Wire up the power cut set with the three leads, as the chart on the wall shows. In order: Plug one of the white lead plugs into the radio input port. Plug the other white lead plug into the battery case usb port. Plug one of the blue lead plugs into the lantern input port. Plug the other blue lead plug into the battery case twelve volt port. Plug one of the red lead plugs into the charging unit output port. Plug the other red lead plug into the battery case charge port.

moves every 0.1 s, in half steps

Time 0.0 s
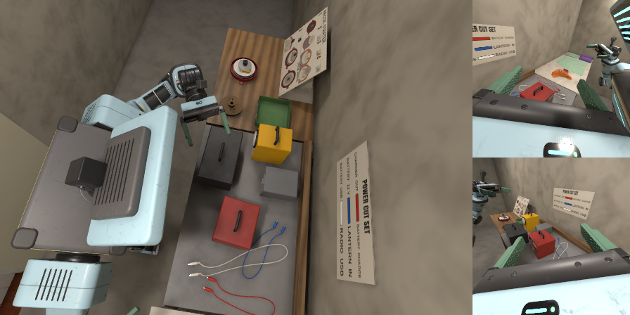C567 R471679212575507566565474429110e405746163 L500674335534509407406505466110e459729428

hold
R500494500 L500494500
R498480500e510484500 L498478500e492474506
R496462499500500498500e516470504 L496460501500500498500e486452509
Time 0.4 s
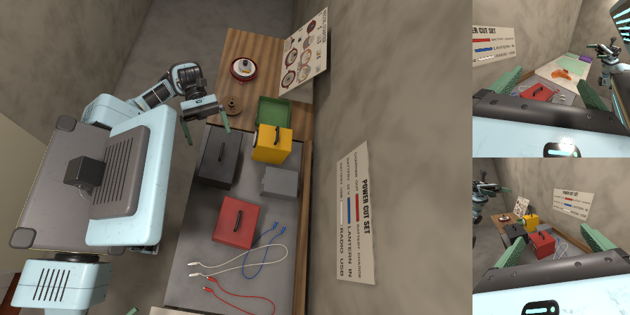C567 R471675212575507566565473429110e406745163 L500670335534509407406506466110e459727428

R496448499e514456501 L496446501e488440507
R498446500e511450498 L498446500e493442504
R500450500e506452499 L500450500e491446504
R502458500e503458503 L502458500e487452503
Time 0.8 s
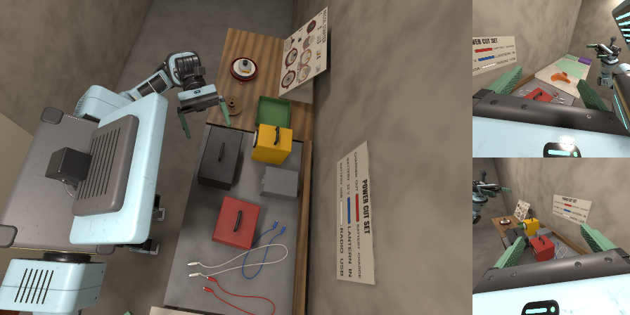C567 R471664211575507566565473429110e409735163 L499659335534509407406506466110e457714430

R502466500e502466509 L502468500e483456502
R502480500e501480515 L504482499e479466503
R504498499500500502500e501494513 L506498499500500502500
hold
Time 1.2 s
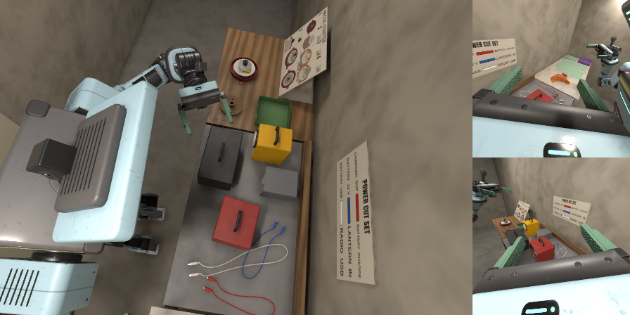C567 R471661212575507566565474429110e409730165 L500656335534509406406506466110e453707430

hold
hold
L498498500
B499501502
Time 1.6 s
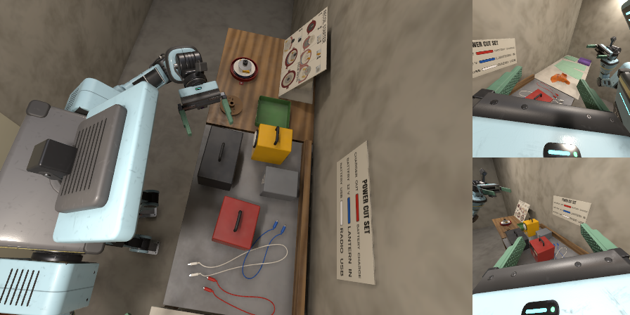C567 R471661211575508566565474429110e409730165 L500656335534509406406506466110e454707430

B493502511
B484505525
B474508540
R491496504 B465511553
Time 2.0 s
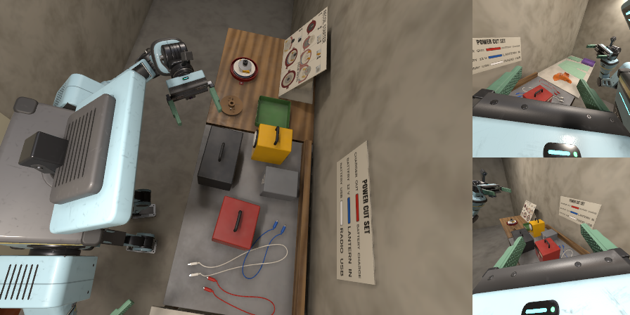C567 R471661221569508572571474435110e412730169 L489656347542509410409506458110e439707436

B459513563
B454513570
B452513573
B452513574
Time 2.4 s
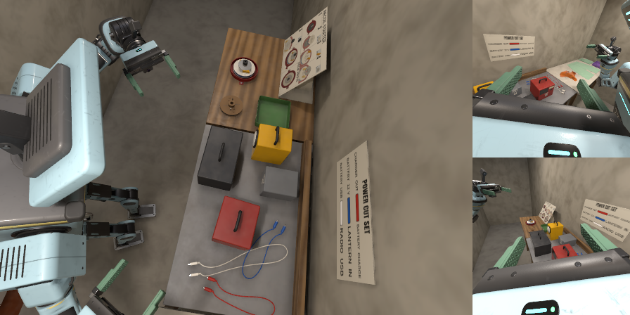C567 R466661245552508585583474451110e419730181 L457656372560509421420506440110e391707448

B455513570
B460512563
B466511554
B473508542
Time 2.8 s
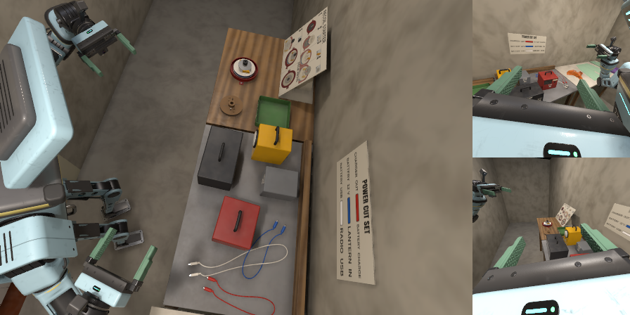C567 R457661264536508593591474467110e424730193 L426656387573509433432506427110e345707450

B482505528
B492503513
hold
hold
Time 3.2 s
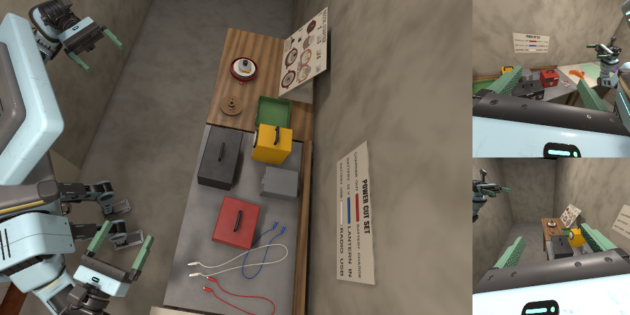C567 R456661268533508594592474470110e424730197 L420656389576509435435506424110e332707449

hold
hold
hold
hold
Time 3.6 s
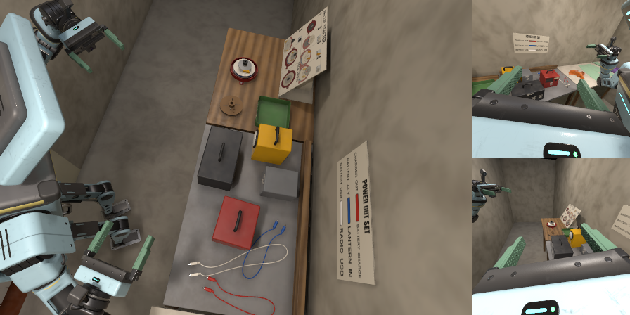C567 R456661268533507594592474470110e424730197 L420656389576509435435506424110e333707449

hold
R504512499498494501460
R507528496493488503460
R514548493489480504460
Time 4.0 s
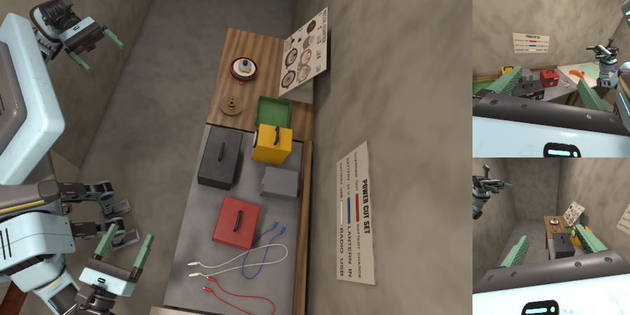C567 R457665267527511596594474477084e424731197 L420656389576509435435506424110e333707449

R519566490484472507460
R523574489482470506463
R523576489482468506500
R521576489483468504500
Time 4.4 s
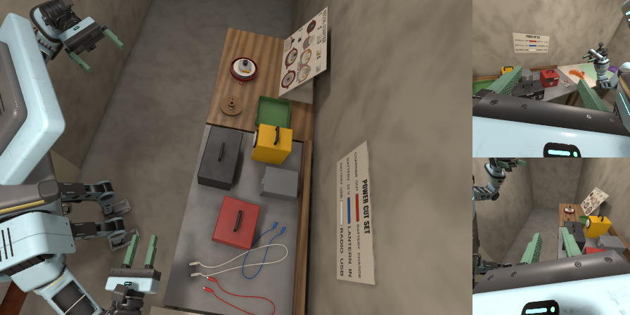C567 R461681265503523597597477502040e423734199 L420656389576509435435506424110e333707449

R522576487481468504500
R522576485479468501500
R522576485480468499500
R524576487480468499500e507468477
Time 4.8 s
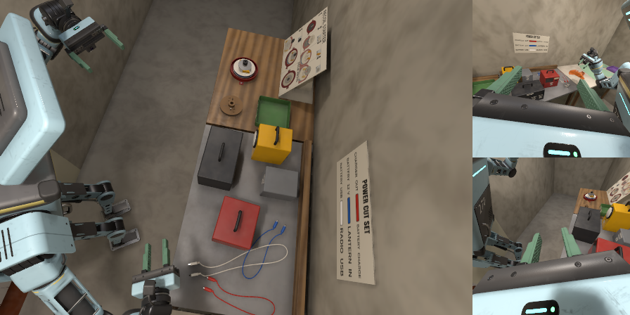C567 R466698262480536591594480529040e424733199 L420656389576509435435506424110e333707449

R524576487480468499500e503446462
R524574485480470497500e506432458
R524574483481470495500e515424462
R524576483481468495500e523418471
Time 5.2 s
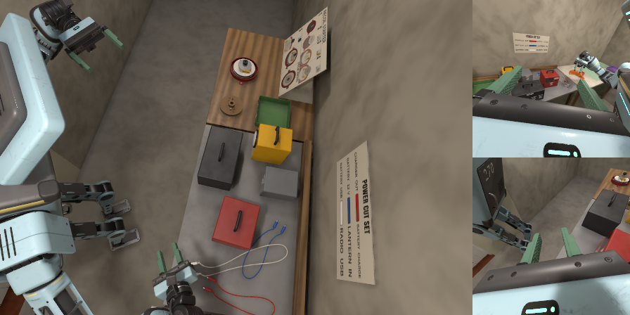C567 R471714258460549578584485553040e426720191 L420656389576509435435506424110e333707449

R524574483481468494500e533432489
R527574482481468492500e540462511
R527578482483470492500e544486525
R527576482483470492500e542496530
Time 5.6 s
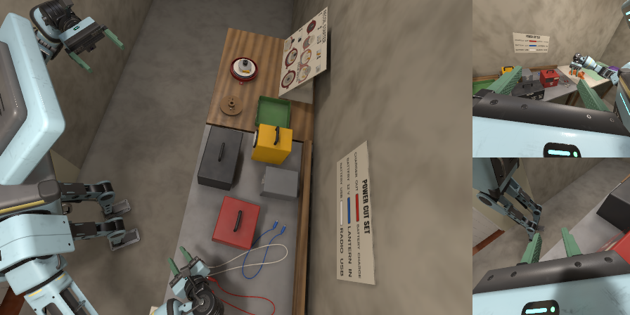C567 R476730254447560560568489572040e434710192 L420656389576509435435506424110e333707449

R527578482482468490500e541502534
R528576484482468488500e540504538
R529576482484468488500e536506537
R529576482484468488500e535502537
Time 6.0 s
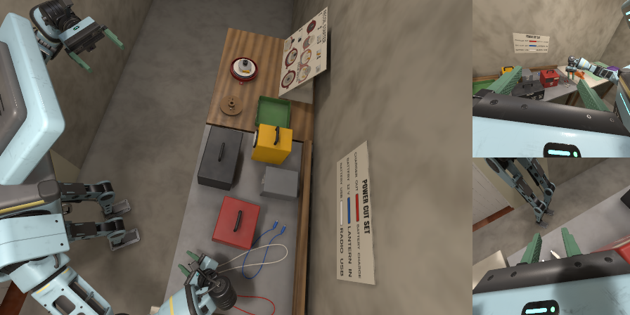C567 R482746250440570538548493588040e443711200 L420656389576509435435506424110e333707449

R529578482485468486500e531500534
R529574482485468484500e530496532
R529572482487470487500e526496531
R524554487490478489500e519494523
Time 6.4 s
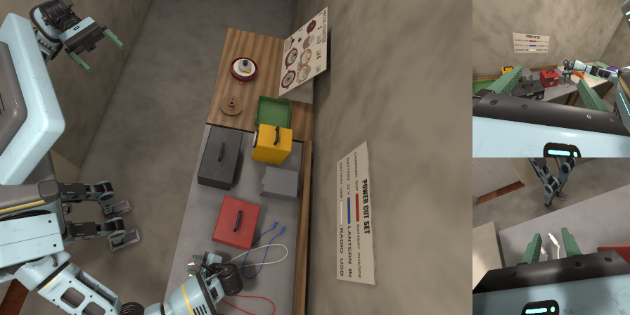C567 R488762246440578517526499597040e449711207 L420656389576509435435506424110e333707449

R516536491494484490500e513492513
R507518496
hold
hold
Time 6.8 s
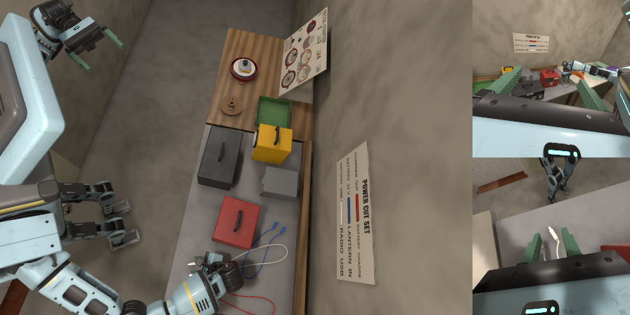C567 R489765245442580513521500598040e451710209 L420656389576509435435506424110e333707449

hold
hold
R498506501496500499460
R496514501492498498500e502496500
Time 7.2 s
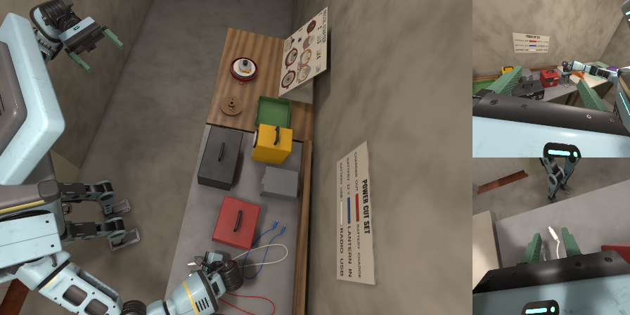C567 R489766245442581511521502598033e451710209 L420656389576509435435506424110e333707449

R492524500486498499500e504494501
R490528500482498498500e503498503
R490526500486498499500
R494520501490498498500
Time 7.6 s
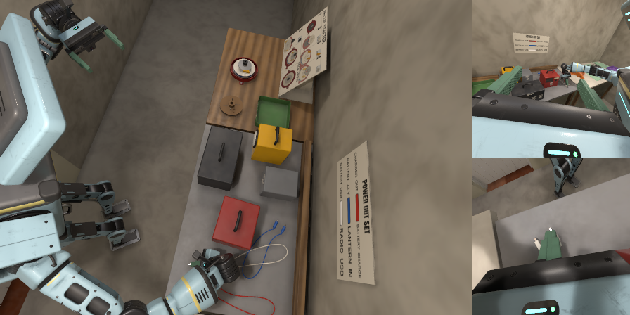C567 R487771245443582501519512597000e451710209 L420656389576509435435506424110e333707449

R498518500
R500516500498500500500
R500516502
R499516504
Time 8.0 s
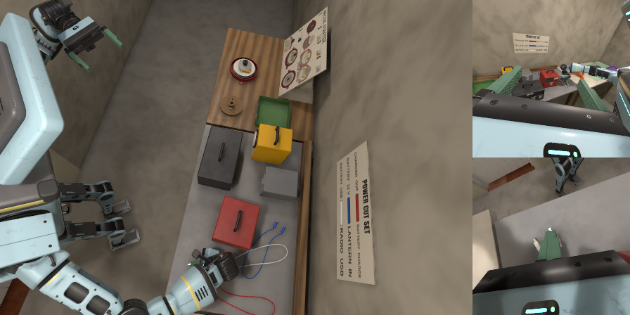C567 R487772246443582500519513597000e452710210 L420656389576509435435506424110e333707449

R499514506
R498514510502500500500
R497514512
R497514514504500499500
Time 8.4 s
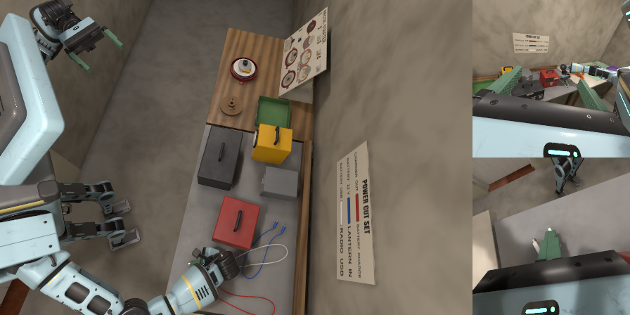C567 R487772246443582500519513597000e452711211 L420656389576509435435506424110e333707449

R496514516506500499500
R497512512508500500500
R497512512510500500500
R497514512510500500500
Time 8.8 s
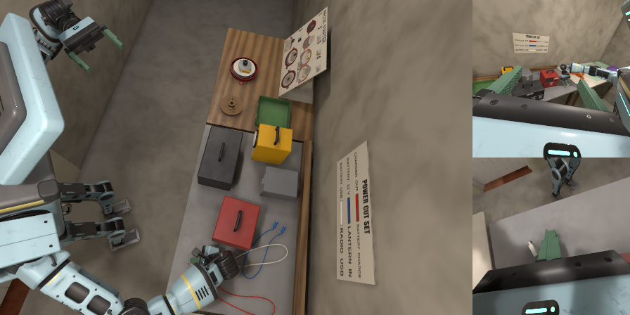C567 R486772249442582505519507598000e452711211 L420656389576509435435506424110e333707449

R498516510510500502500
R499518506510500502500
R500520502508500500500
R500520498506500499500
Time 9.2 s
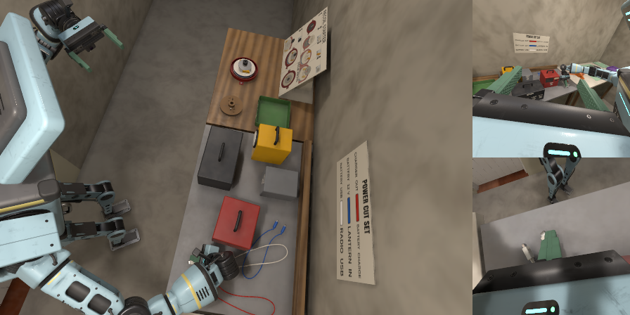C567 R486774251441580510519502598000e452712211 L420656390576509435435506424110e333707450

R499510494
R500488498502500499540
R503482495500500498540
R507488489500500500540
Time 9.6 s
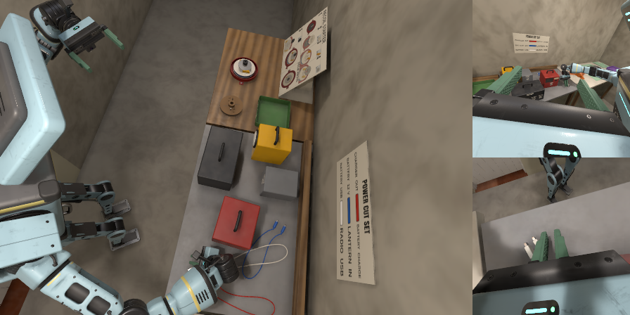C567 R486772250442580511519500598021e451712210 L420656389576509435435506424110e333707449

R506494491500500500531
hold
R500500500
hold
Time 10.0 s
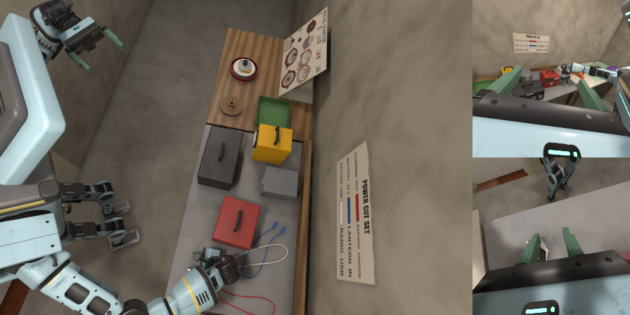C567 R487772249442580511519500598044e451711210 L420656389576509435435506424110e333707449

hold
hold
hold
R499498494498496500460
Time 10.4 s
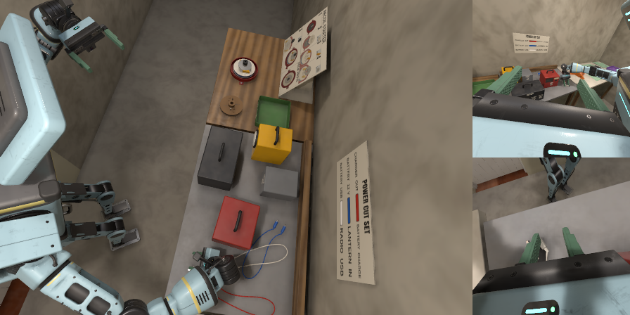C567 R487772249442580511519500598044e451711210 L420656389576509435435506424110e333707449

R499496487494488499460
R501496480490480498464
R502496476489474495500
R502500474487470495500e507486504
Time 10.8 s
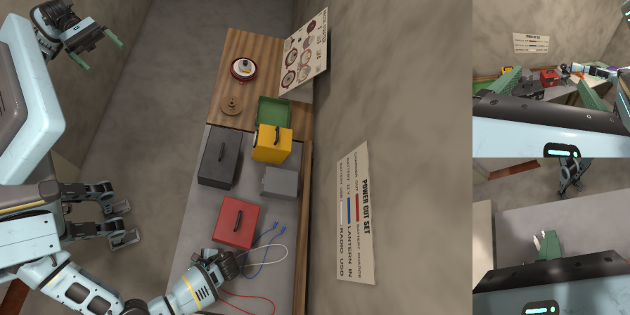C567 R487771244443582496503507600000e452710210 L420656389576509435435506424110e333707449

R500506473487472495500e508482502
R501506480490476498500
R501506486492484498500
R501512494496492499500
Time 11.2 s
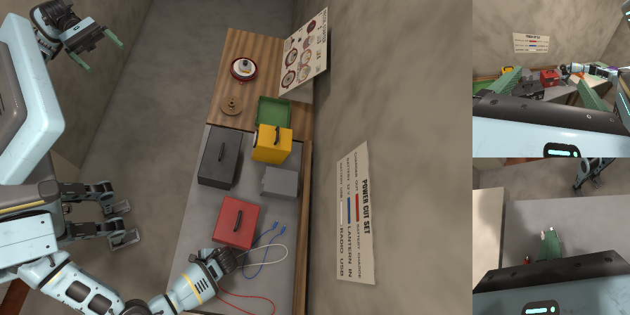C567 R487772241446582483489513598000e453708211 L420656389576509435435506424110e333707449

R500516498
R500516502
R499516504
R497516505
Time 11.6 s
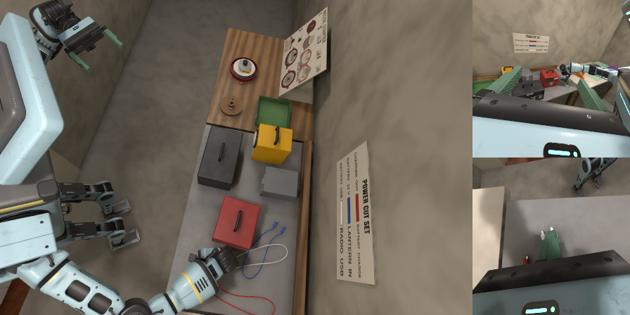C567 R487772241446582482488514598000e453708212 L420656389576509435435506424110e333707449

R496516509502500499500
R495516511504500499500
R495514513506500501500
R494514515508500502500
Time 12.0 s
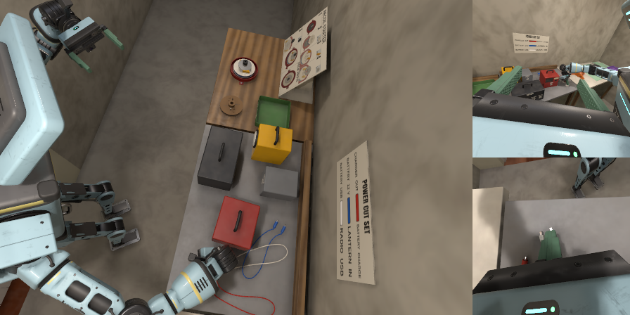C567 R487772242446582483487512598000e453708211 L420656389576509435435506424110e333707449

R494514515508500502500
R495512511508500502500
R495514513510500502500
R495516513512500503500
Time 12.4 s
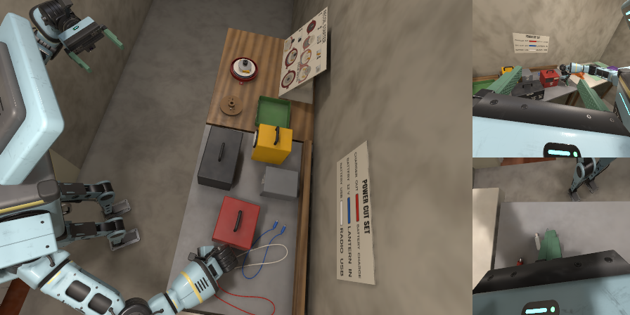C567 R486772244444582487487507599000e453709212 L420656389576509435435506424110e333707449

R496520509512500503500
R499522504510500502500
R500524500506500501500
R501522494504502499500
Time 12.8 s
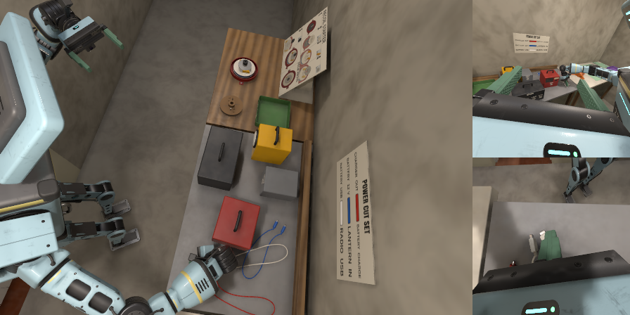C567 R486773246443582491487501599000e453710212 L419656390576509435435506424110e333707449

R501512496
R500506498500500498500
hold
hold
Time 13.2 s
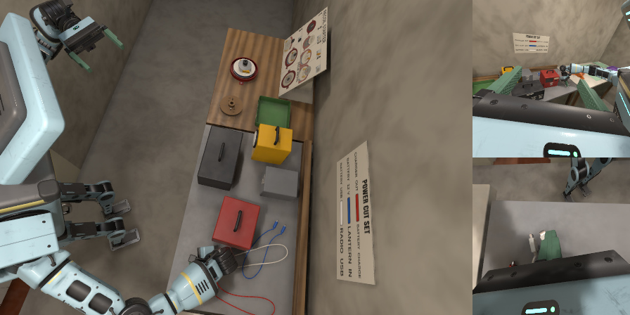C567 R486774246443582493487500599000e453710211 L420656389576509435435506424110e333707449

R500504498
R500502498
R500498498
R500496498
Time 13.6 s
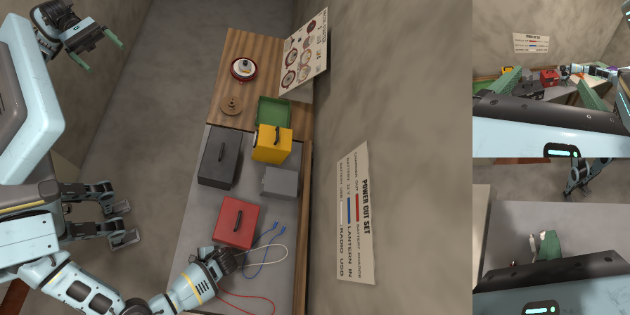C567 R486774245443582493487500599000e453710211 L420656389576509435435506424110e333707449

R500494500
R500494502
hold
hold
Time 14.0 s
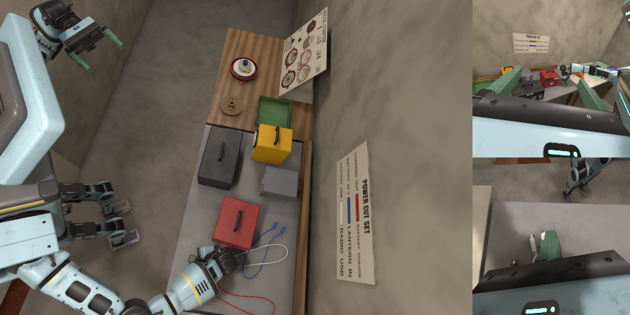C567 R486773246443582493487500599000e453709211 L420656389576509435435506424110e333707449

hold
R503496497500500500540
R503492495500500500540
R505492495500500500540
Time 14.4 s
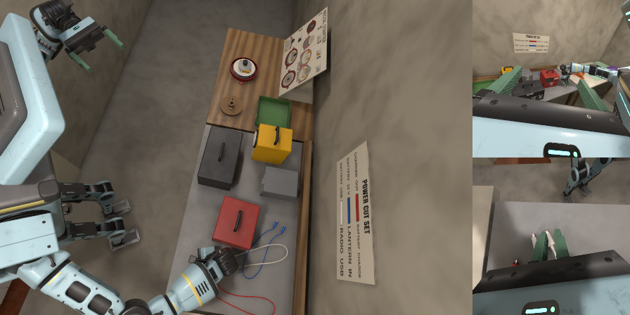C567 R486772245443582493487500599022e453709211 L420656389576509435435506424110e333707449

R505492495500500500527
hold
hold
hold
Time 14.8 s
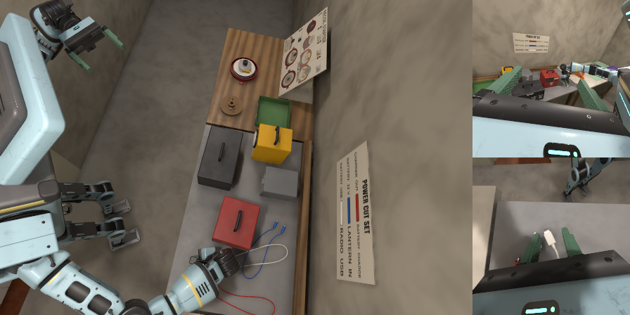C567 R487771244443582493487500599042e453708211 L420656389576509435435506424110e333707449

hold
hold
R500502498500496500484
R502502499500490500500
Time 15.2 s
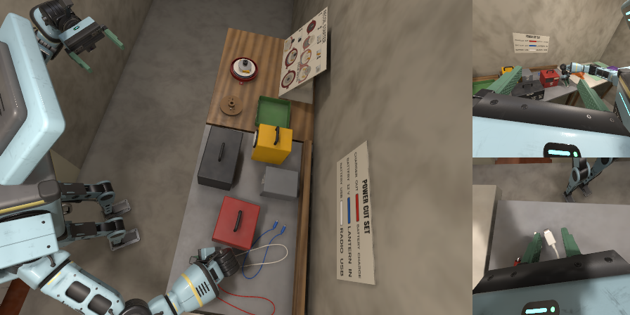C567 R487771244443582492485500599032e453708211 L420656389576509435435506424110e333707449

R503504497500482500500
R503508495500476500500e508496510
R501512494500480500500e508494508
R503516497498488500500e506496508
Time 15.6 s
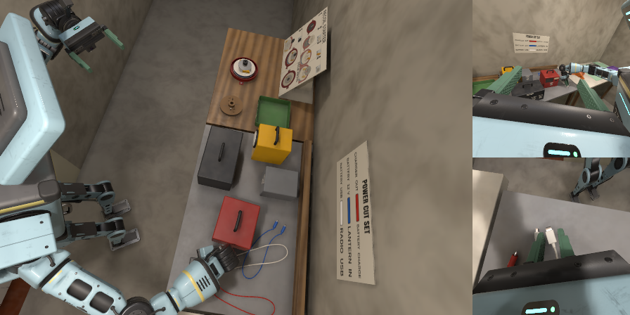C567 R487773243445582484471500596026e454708213 L420656389576509435435506424110e333707449

R500520498
R500518500
R500514500
R500510500
